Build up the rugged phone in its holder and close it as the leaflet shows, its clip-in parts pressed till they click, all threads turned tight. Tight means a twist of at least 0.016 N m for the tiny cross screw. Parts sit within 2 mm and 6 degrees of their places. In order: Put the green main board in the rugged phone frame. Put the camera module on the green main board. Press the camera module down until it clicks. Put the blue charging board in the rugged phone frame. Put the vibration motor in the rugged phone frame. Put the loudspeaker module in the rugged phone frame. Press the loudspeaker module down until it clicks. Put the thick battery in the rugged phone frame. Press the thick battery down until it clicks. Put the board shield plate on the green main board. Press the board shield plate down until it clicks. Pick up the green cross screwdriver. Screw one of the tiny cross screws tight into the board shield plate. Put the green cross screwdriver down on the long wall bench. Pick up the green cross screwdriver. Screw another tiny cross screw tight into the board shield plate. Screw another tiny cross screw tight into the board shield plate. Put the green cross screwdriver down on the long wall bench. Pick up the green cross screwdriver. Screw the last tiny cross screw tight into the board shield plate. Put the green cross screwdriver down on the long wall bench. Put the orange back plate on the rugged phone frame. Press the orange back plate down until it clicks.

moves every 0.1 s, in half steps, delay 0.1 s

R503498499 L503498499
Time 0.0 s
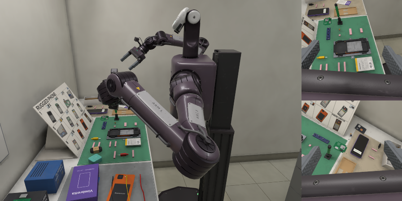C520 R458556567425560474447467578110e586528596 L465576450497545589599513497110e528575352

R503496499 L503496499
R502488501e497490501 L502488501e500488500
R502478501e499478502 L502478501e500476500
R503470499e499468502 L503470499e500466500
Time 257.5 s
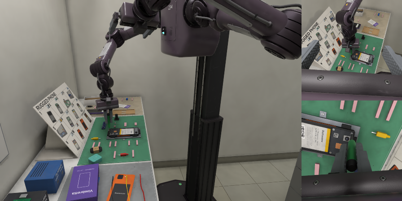C520 R443620488500600500409500459014e448514553 L481506428457545578590513542110e581506369

R503482503
hold
hold
R501502503
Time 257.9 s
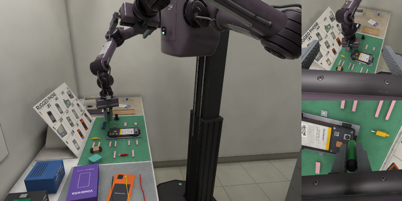C520 R444618488500600500409500459014e448513553 L481506428457545578590513542110e581506369

R501504503
R501506503
R501506503
R501504503
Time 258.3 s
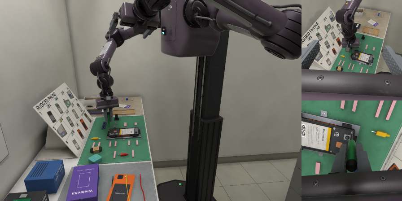C520 R443619488500600500409500459014e448514553 L481506428457545578590513542110e581506369

R501504503
hold
hold
hold
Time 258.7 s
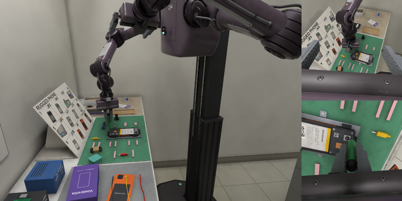C520 R443620488500600500409500459014e448514553 L481506428457545578590513542110e581506369

R502500501
R502502501
R501504503
hold
hold
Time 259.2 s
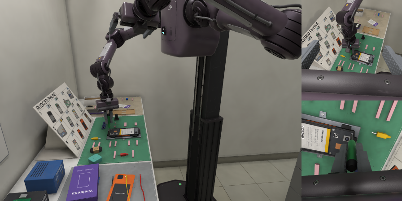C520 R443621488500600500409500459014e449515552 L481506428457545578590513542110e581506369

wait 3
R502502505
hold
R503502503502500501500
hold
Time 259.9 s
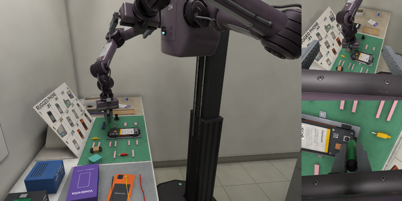C520 R443621488500600499409500459014e449515552 L481506428457545578590513542110e581506369

R501500503
R501498503
R501492503
R501480503
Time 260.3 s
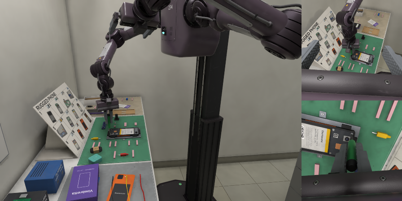C520 R444621488500600500409500459014e449515552 L481506428457545578590513542110e581506369

R501466503
R501470503
R501486503
hold
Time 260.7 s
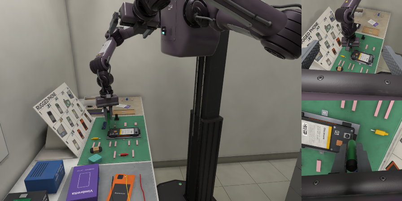C520 R444616488500600500409500459014e448512554 L481506428457545578590513542110e581506369

R502502501
R502504501
hold
hold
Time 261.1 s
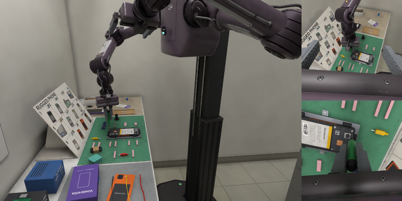C520 R444616488500600500409500459014e448512553 L481506428457545578590513542110e581506369

hold
R494498517500518500500
R483498534500538500500
R476500553497556501500
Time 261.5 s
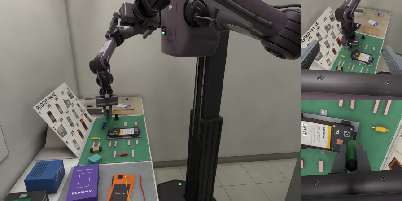C520 R442616491500600501404500473014e448513557 L481506428457545578590513542110e581506369

R471500566497568501500
R465500570498576499500
R466500568500578500500
R465500570500578500500
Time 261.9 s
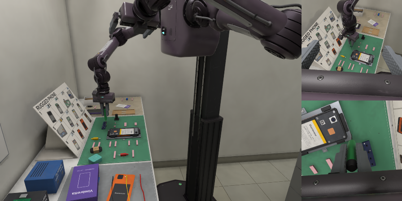C520 R434616506500600500404500529014e452513569 L481506428457545578590513542110e581506369

R466500568500576500500
R469502559500568500500
R475504548500554500500
R487508529500532500500
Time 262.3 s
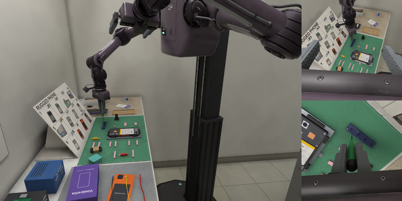C520 R427617519500600500431500573014e456513578 L481506428457545578590513542110e581506369

R496512511500512500500
hold
hold
R502498501
